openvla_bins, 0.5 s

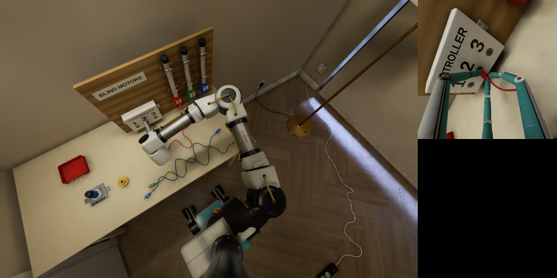R -331 -64 926, -43 -44 79, 30 75 59, 17, tips 0 -24 200, 9 5 201, -9 6 201. Camera 914, 0 -36 -93

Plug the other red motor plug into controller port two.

128 128 128 128 128 128 12 128 128 128 121 123 125 134 122 125
